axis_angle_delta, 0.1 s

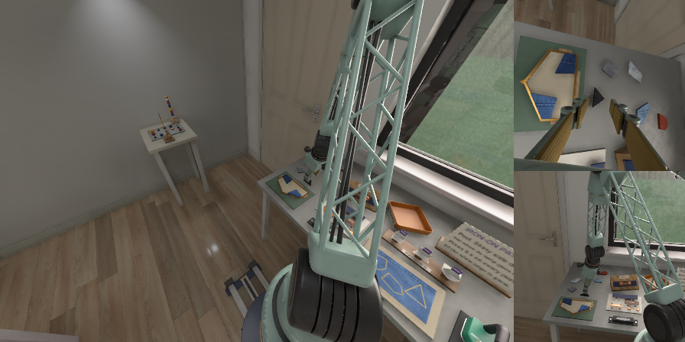R 438 -533 91, 21 -28 -94, -9 -96 27, 54. Base. Camera 46 162 808, 59 -43 -68, -59 -80 0

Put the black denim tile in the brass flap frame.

position: 0.8 -1.1 -1.2; rotation: 0.80 0.60 0.00 8.9
base: 0.0 0.0 0.0
